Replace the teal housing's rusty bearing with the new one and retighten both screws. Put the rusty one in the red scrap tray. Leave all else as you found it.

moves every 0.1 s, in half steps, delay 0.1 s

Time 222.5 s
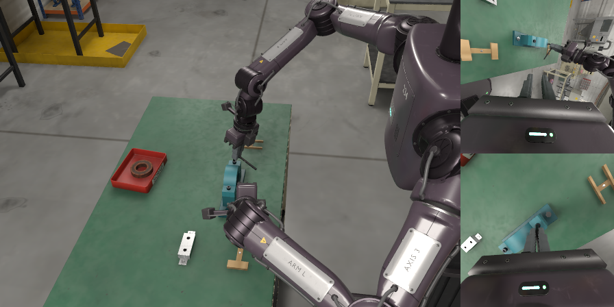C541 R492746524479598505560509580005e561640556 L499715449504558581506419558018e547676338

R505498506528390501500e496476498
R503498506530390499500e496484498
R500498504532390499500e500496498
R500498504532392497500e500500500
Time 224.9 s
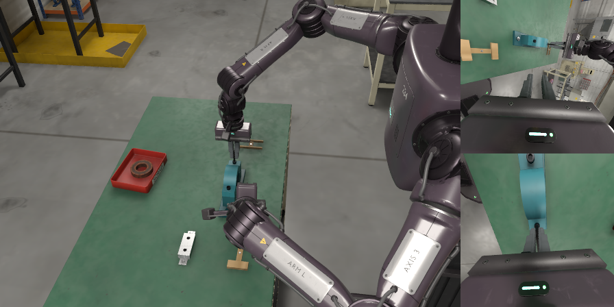C541 R491747526500600500401500517005e551637546 L499715449504558581506419558018e547676338

hold
R506502499502548500500
R508502499500596500500
R508502497500610500500
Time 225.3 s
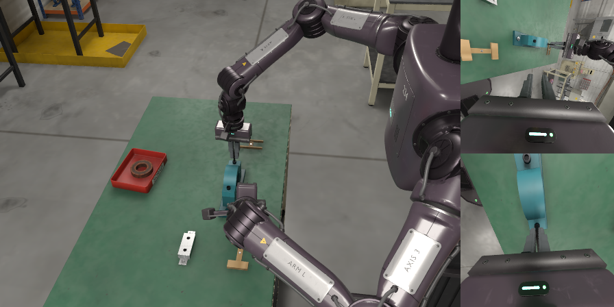C541 R491747526500600501405500531005e551638547 L499715449504558581506419558018e547676338

R508502497500610500500
R506502495500612502500
R506502495500612502500
R503502494500612500500
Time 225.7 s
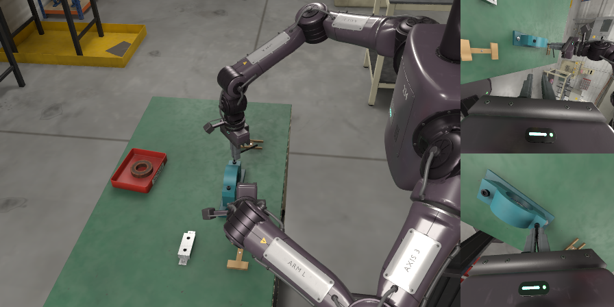C541 R492747525500600500460500592005e554643549 L499715449504558581506419558018e547676338

R503502494500612500500
R501502494500612500500
R500502496500612500500
R500502496500612500500
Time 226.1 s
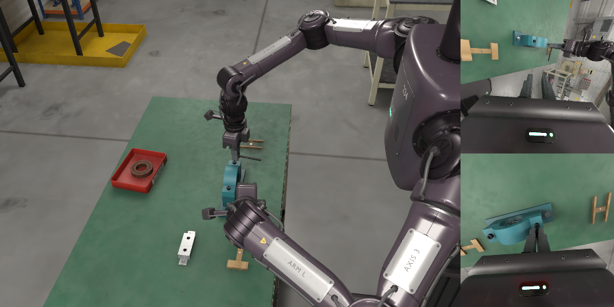C541 R492747524500600500542500591005e555649549 L499715449504558581506419558018e547676338

R500502496500612502500
R498502498500612502500
R498502498500612500500e493516489
R498502500500612500500
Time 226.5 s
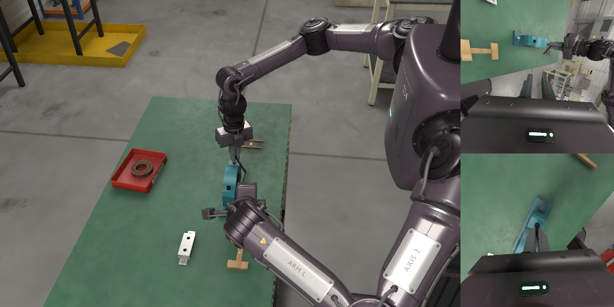C541 R491747523500600500596500528005e556653548 L499715449504558581506419558018e547676338

R498502500500612500500
R498502502500612500500e495512488
R498502504500612500500e493504491
R498502504500612500500
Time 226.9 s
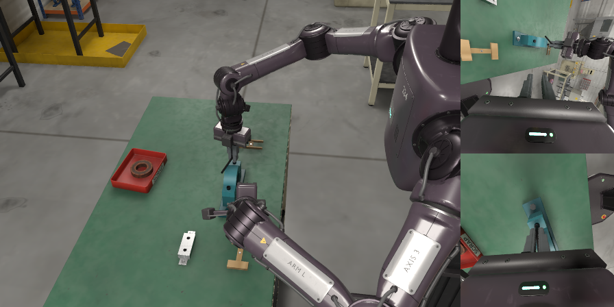C541 R490747523500600500584500446005e556656547 L499715449504558581506419558018e547676338

R501502506500612500500e493502493
R501502506500610502500
R503502506500612502500e498504496
R505502506500612500500e498502496
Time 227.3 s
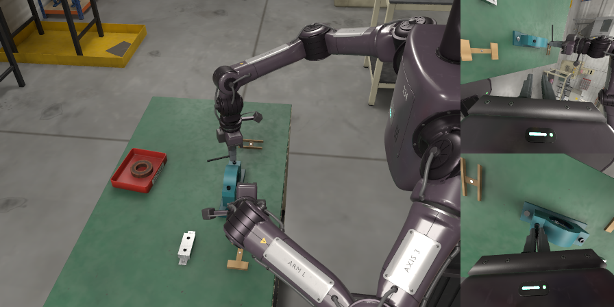C541 R489747524500600500515500401005e556657547 L499715449504558581506419558018e547676338

R505502506500606500500
R504500504500584500500
R504498504500556500500
R504492502500530500500
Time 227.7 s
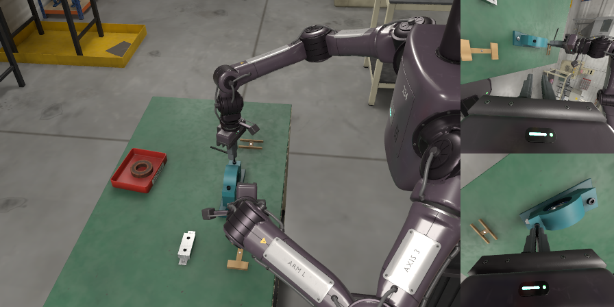C541 R489748526500600500443500418005e557658547 L499715449504558581506419558018e547676338

R504488502
R502488500
R502492500500492502500
R502496496500452502500e488476499
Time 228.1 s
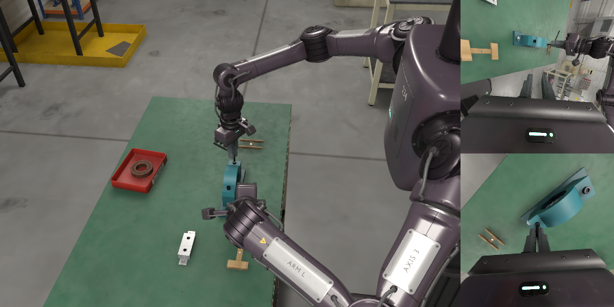C541 R490746526501600500433501426005e557658547 L499715449504558581506419558018e547676338

R500498496502408502500
R500496496502390502500
R503498492502388504500e494482503
R503498492505388506500e496478504
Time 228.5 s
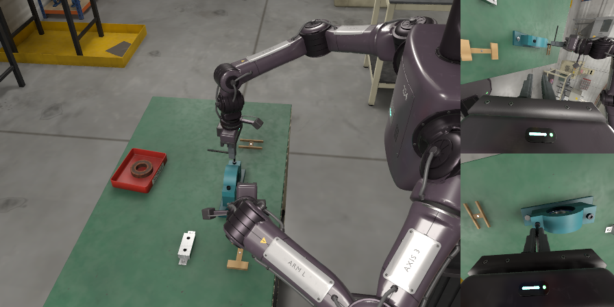C541 R489746525499600501485501401005e556654548 L499715449504558581506419558018e547676338

R505498493507386505500e501480506
R506498495507386505500
R508498495509388507500
R508498495511386507500
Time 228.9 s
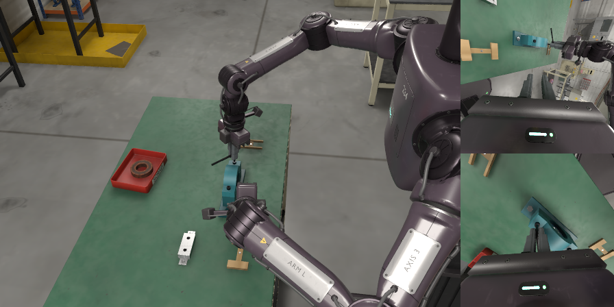C541 R490746524494600502566505425005e557649551 L499715449504558581506419558018e547676338

R508498497515388507500
R508498499517388507500
R510500501519388506500
R508500501519388506500
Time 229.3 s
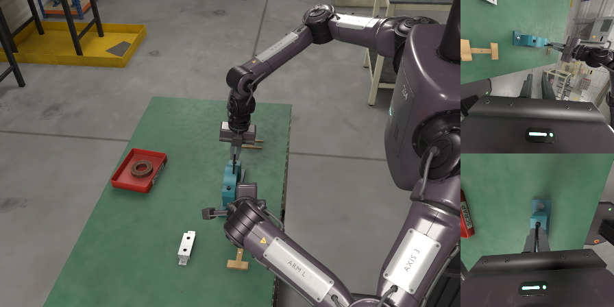C541 R491746523486599504599514504005e560645554 L499715449504558581506419558018e547676338

R508500501521388506500e503476506
R508500503525388506500
R506500503526388504500
R504500504528390501500
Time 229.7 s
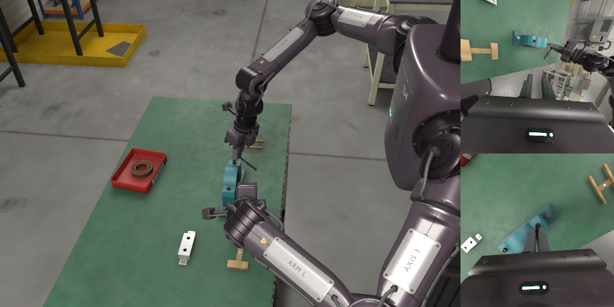C541 R492746524478597505560510580005e562640556 L499715449504558581506419558018e547676338

R503498506528392501500
R503498506530390501500
R503498506532390499500
R500496504532392497500e498500498 Le494500505
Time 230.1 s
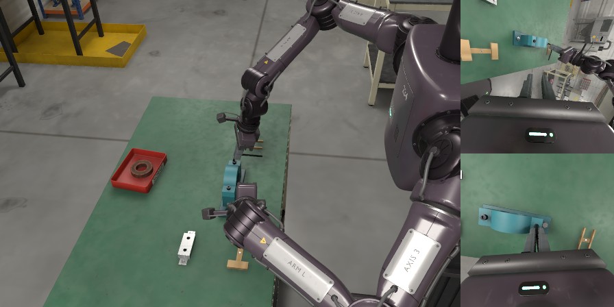C541 R493747525473596505479489597005e562636557 L499715449504558581506419558018e547676338

R498496504532392495500e504510500
R500498504532390495500
R496496500530398495500e491494495
R498498500520438496500
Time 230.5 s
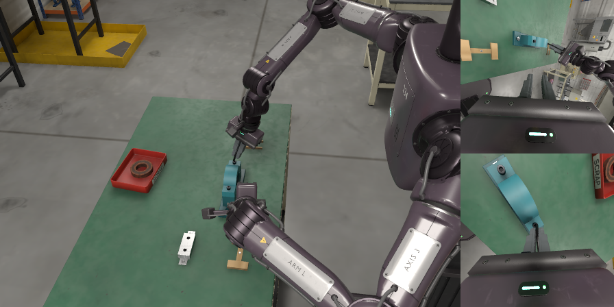C541 R492746526471596505415472545005e562635557 L499715449504558581506419558018e547676338

R502500500508478497500
R502502500
R504504500
R508506499
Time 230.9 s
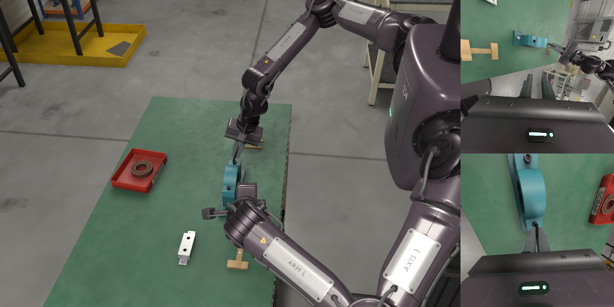C541 R491746526472596506406471516005e561635556 L499715449504558581506419558018e547676338

R510506499
R512506499
R510506499500502496500
R506504501496500482500
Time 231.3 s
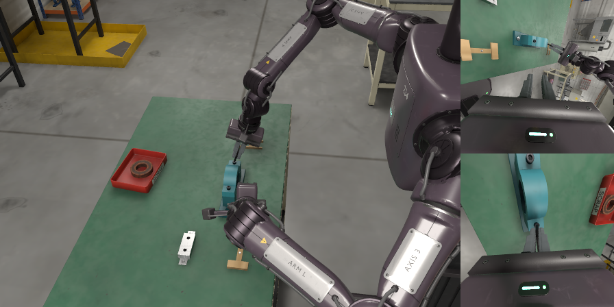C541 R492747526471595506406470517005e562635557 L499715449504558581506419558018e547676338

R502506502495500468500
R500506502495500462500
R498506502495500464500
R500506502498502478500
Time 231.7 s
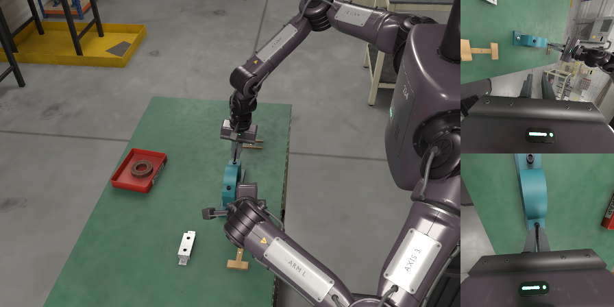C541 R491747526490599502402490517005e554635550 L499715449504558581506419558018e547676338

hold
R504502502500500500500
hold
hold
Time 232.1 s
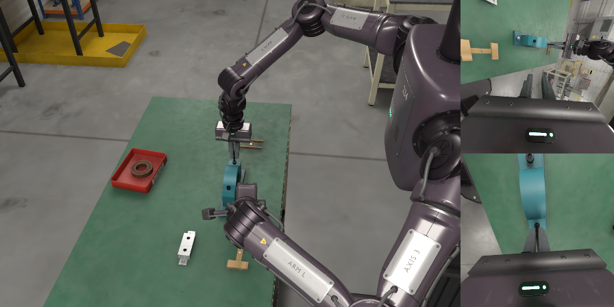C541 R491748526500600500402500517005e550636546 L499715449504558581506419558018e547676338

hold
R506502499502546500500
R508502499500592500500
R508502497500608500500
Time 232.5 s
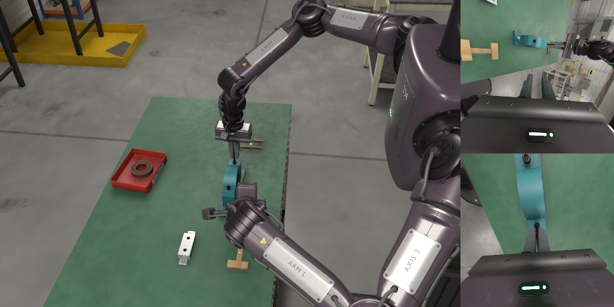C541 R491748526500600501405500531005e550637546 L499715449504558581506419558018e547676338

R508502497500610500500
R506502495500608502500
R506502495500608502500
R504502496500610500500
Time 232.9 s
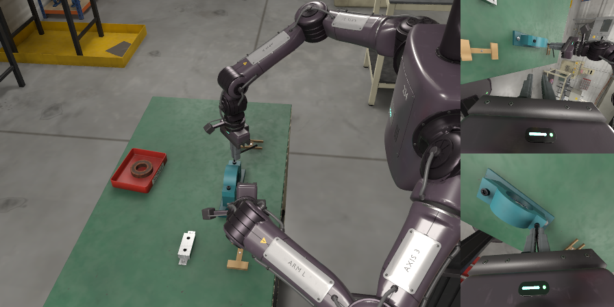C541 R492748525500600500458500591005e553642548 L499715449504558581506419558018e547676338

R503502494500610500500
R501502494500608500500
R500502496500608500500
R500502496500610500500e497518492
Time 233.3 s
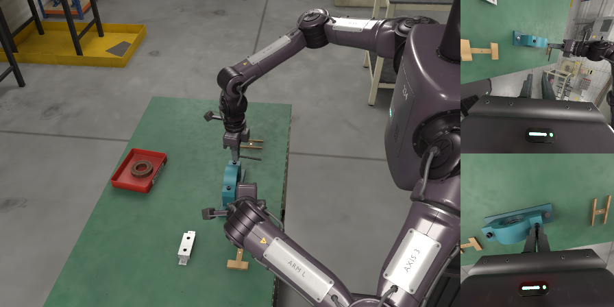C541 R492748524500600500539500592005e555648549 L499715449504558581506419558018e547676338

R498502496500610502500
R498502498500610502500
R498502498500610500500
R498502500500608500500
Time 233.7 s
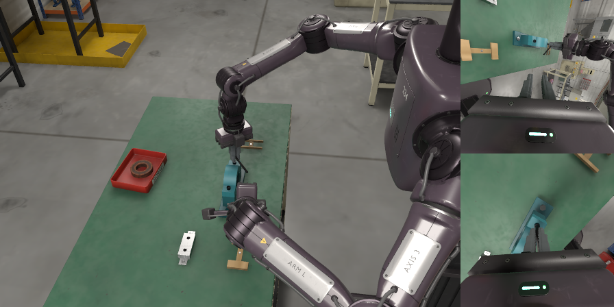C541 R491748523500600500594500534005e555652548 L499715449504558581506419558018e547676338

R498502500500608500500
R498502502500610500500
R498502504500610500500
R498502504500610500500e495508490
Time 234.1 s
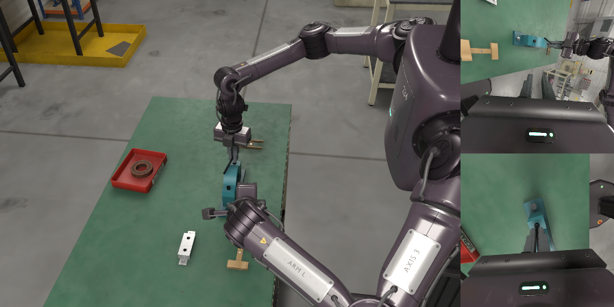C541 R490748523500600500589500454005e556656547 L499715449504558581506419558018e547676338

R501502506500606500500e491498493
R500502504502588500500
R502502504502568500500
R502502504500558500500e495504494
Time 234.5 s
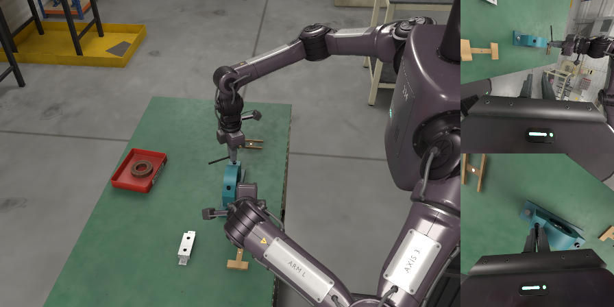C541 R489748524500600500533500406005e556657547 L499715449504558581506419558018e547676338

R502502504500552500500e491492495
R502502504500544500500
R502502504500536500500
R502502502498524500500
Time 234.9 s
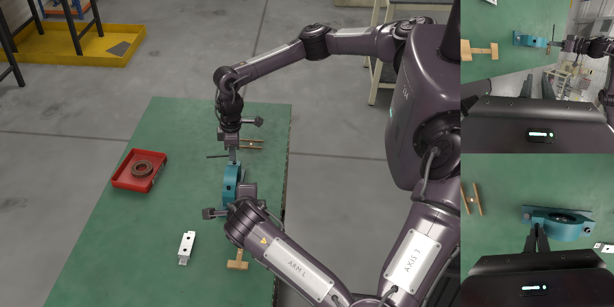C541 R489748525500600501497501400006e556656547 L499715449504558581506419558018e547676338

hold
hold
R502502500500490500500
R502502500500476500500
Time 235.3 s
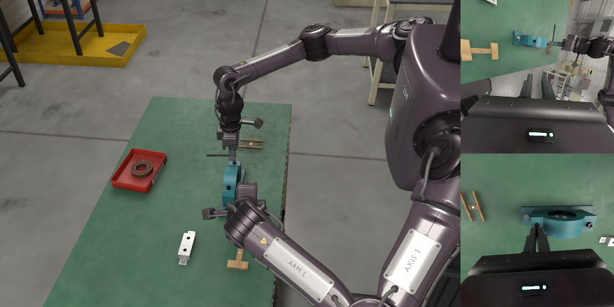C541 R489748525500600501490501401006e556657547 L499715449504558581506419558018e547676338

R502500500500480500500
R502498500500492500500
R502494500
R502486500
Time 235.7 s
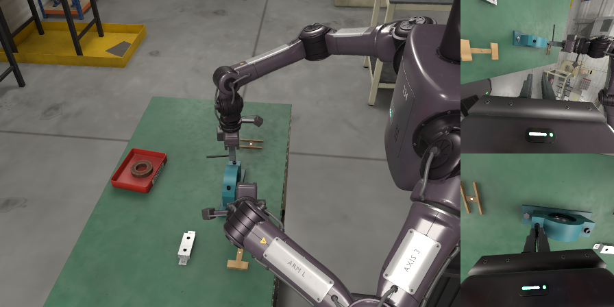C541 R489748525500600501502501400005e556656547 L499715449504558581506419558018e547676338

R504474496498494500500e494480503
R503466488496484502500e490468505
R502462474492464503500
R502462458488442505500
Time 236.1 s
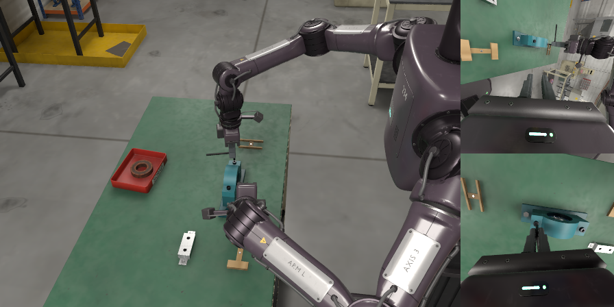C541 R489743523500600499508499400005e556652548 L499715449504558581506419558018e547676338

R501468444483420510500
R502472434481406512500
R501480428479402516500
R501490426480400522500
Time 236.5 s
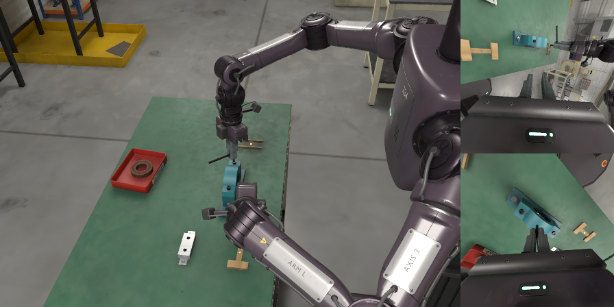C541 R489736512498599486562491422005e556649550 L499715449504558581506419558018e547676338

R501496428480400528500e491496495
R503498427481400530500e491494493
R501498428481402536500e491496493
R501500428482406540500
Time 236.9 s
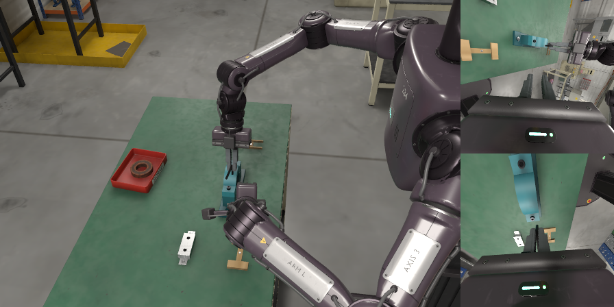C541 R489735495496595469599500488005e555648549 L499715449504558581506419558018e547676338

R502496430482408544500
R504494429482408548500
R504490433484416548500
R503488442486428543500
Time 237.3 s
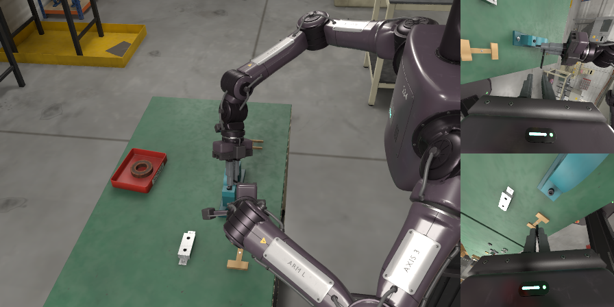C541 R489735479495588452577534554005e554648548 L499715449504558581506419558018e547676338

R502490458489446535500
R502494474492466523500
R503496488497484510500
R504498498498496504500
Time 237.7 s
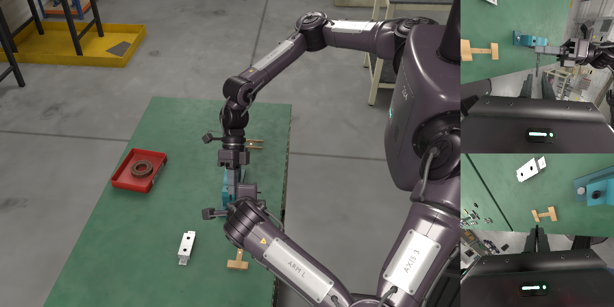C541 R489733469494582443537555575005e553648547 L499715449504558581506419558018e547676338

hold
hold
L503506512
L504516524
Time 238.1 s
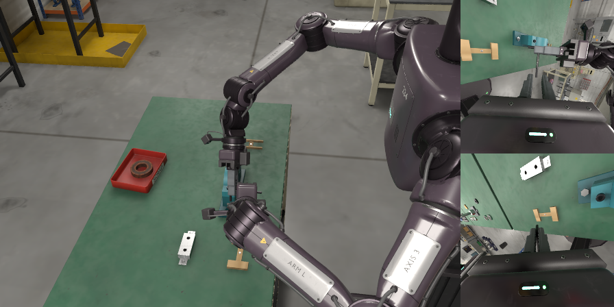C541 R489733469494581442534556575005e553648547 L499715449504558581506419558018e547676338

L506528542
L507538554
L507538556498500502500
L506534550
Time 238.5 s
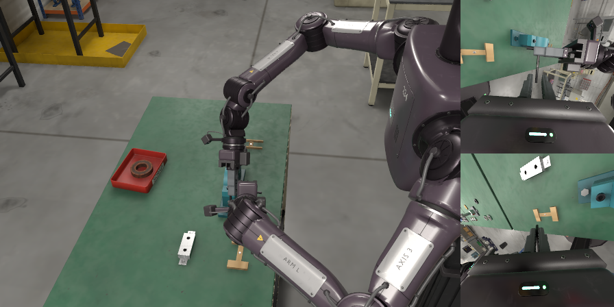C541 R489733469494581442535556575005e553648547 L500722458504558581506418558018e545681344

L505526538
L504518526
L503510516
L503506508500500500482
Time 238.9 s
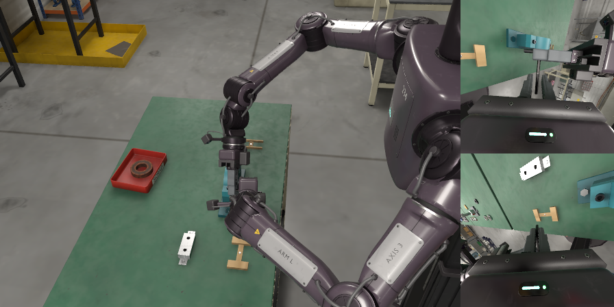C541 R489733469494581442535556575005e553648547 L500728467504559581506419558018e544684351

L502502504
hold
hold
hold
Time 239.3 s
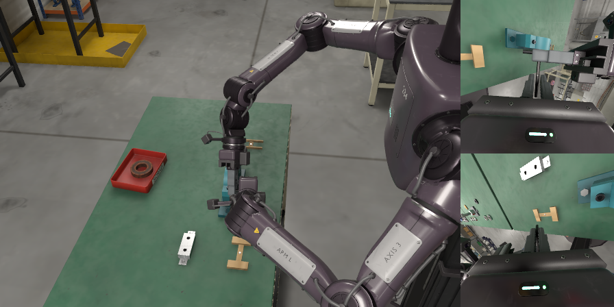C541 R489733469494581442535556575005e553648547 L500729468504559581506419558007e543685353

hold
R502498500500500500513
hold
hold
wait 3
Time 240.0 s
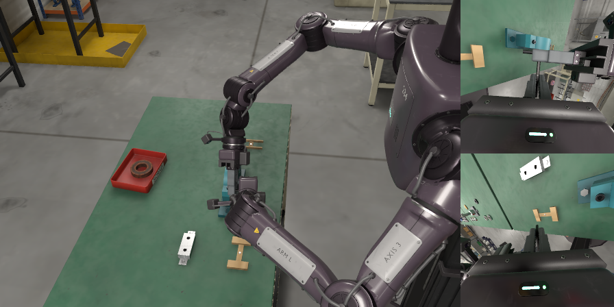C541 R489733469494581442535556575014e553648547 L500729468504559581506419558006e543685353

hold
hold
R503488506
R505476516502500500500
R509468533506502503500
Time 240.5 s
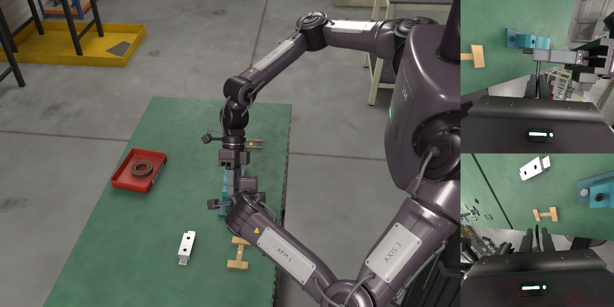C541 R489732470494581442535556575018e553648548 L500729468504559581506419558006e543685353

R515466553513506509540 L504498498
R522472570526512516540 L503492490500500502500
R528484584536518523540 L502490480499504506500
R533496593545522526540 L501498468493514517500
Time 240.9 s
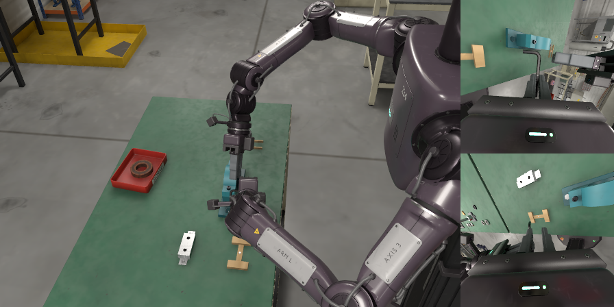C541 R491726481486587452535550579018e561643555 L500729467504559581506419558006e544685352

R535502597549524530535 L498510460487526529500
R532504591547524530500 L494532460480542544500
R529502582541522526500 L493550463475556556500
R524500562530516519500 L493562465471564559500
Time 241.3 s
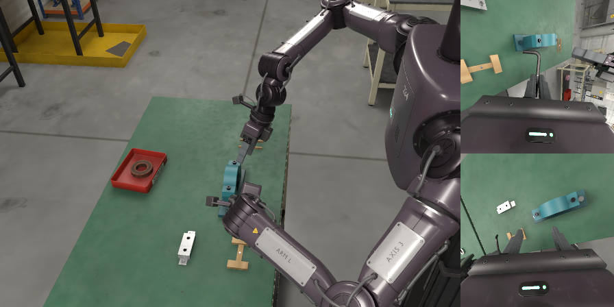C541 R499725502460591489541529586060e574640563 L500732460505567574536430561006e541680349

R516498539521510512500 L495566466469570559500
R510500517510506505500 L495566466469578555500
R504500504504502502500 L495564464470580549500
R502498500 L493560466472576541500e463476539
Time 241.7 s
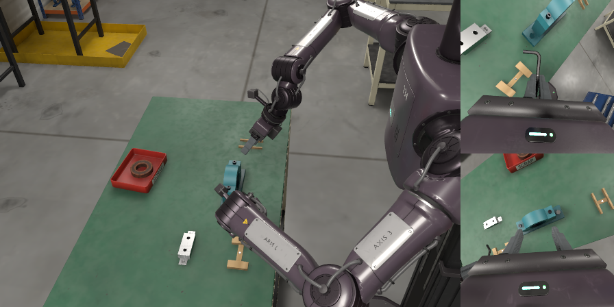C541 R502725512451587507547519586060e578640565 L498746452506584553588470538006e533675353

L495552470475568534500e467478539
L498538478482554524500
R502498498 L501524486487536515500
L501510492
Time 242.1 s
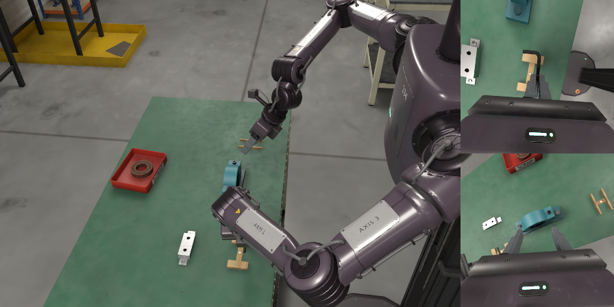C541 R502725512451587508547518587060e578640565 L496758446506594533600497491006e527671361

L502502496498504502500
hold
hold
hold
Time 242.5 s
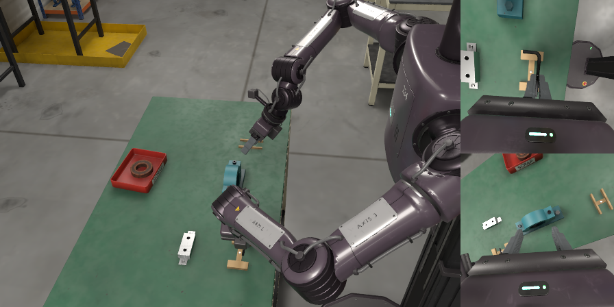C541 R502725512451587508547518587060e578640565 L496760445505595530599500483006e526670362

hold
L502508498
L502520498502500500500
L502534498
L500542498
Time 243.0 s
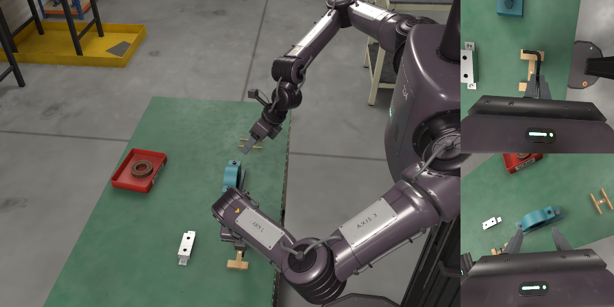C541 R502725512451587508547519587060e578640565 L496762445505595530599500483006e527671363

L500538498
L502528498502498500500
L504516498
L502508498500500500510
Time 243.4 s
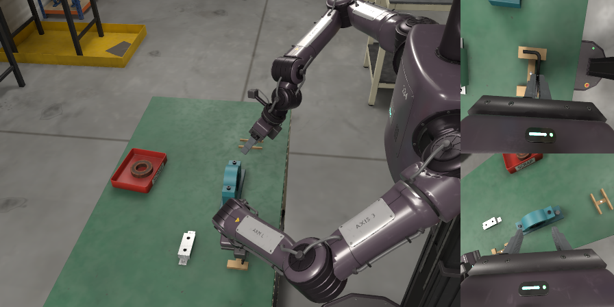C541 R502725512451587508547518587060e578640565 L496771445505595531599500483006e528674365

hold
hold
hold
hold
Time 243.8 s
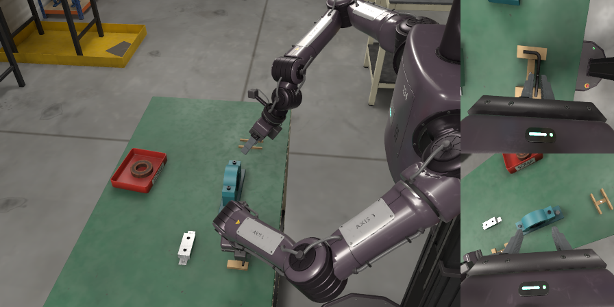C541 R502725512451587508547519587060e578640565 L496772445506595531599500483016e528675366

hold
L502500498
L502498498
L502490496
L501478492
L503460486500498504500
L508444481499496512540
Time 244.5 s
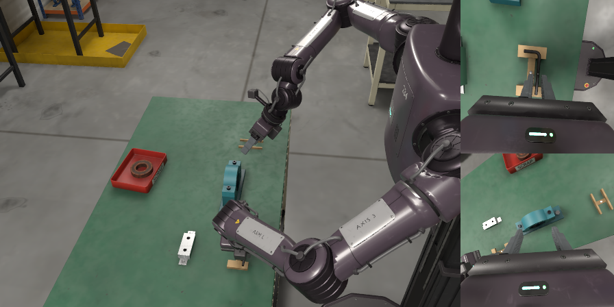C541 R502725512451587508547519587060e578640565 L496770444505595531599500483016e528674364

L522428476500494524540
L532414473499490534540
L540410472498486542540e528470427
L542416476500484546532e529474439
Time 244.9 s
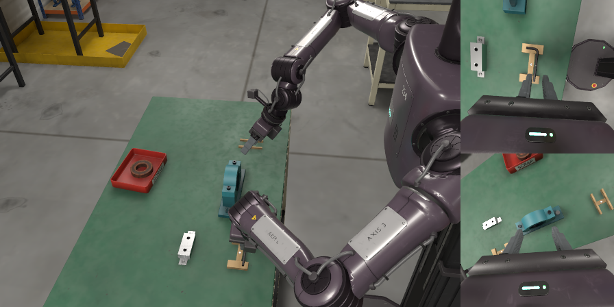C541 R502725512451587508547519587060e578640565 L499754440487594530598517489028e532669350

L535434483501488538500
L525456488500492524500
L511478493
hold
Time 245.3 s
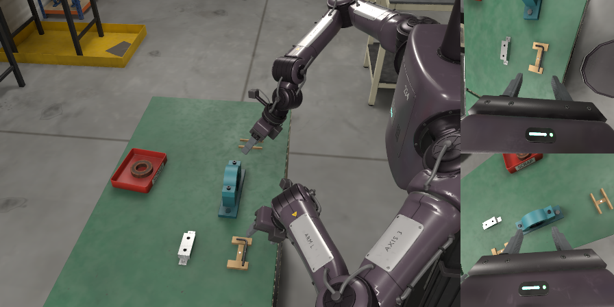C541 R502725512451587508547518587060e578640565 L507739435459587528590543497060e537665339

hold
hold
L502498500500500502500
hold
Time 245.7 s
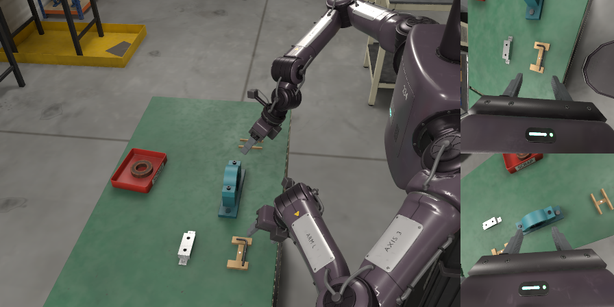C541 R502726512451587508547518587060e578640565 L507739435458587527590544498060e537665339

hold
hold
L502500498
hold
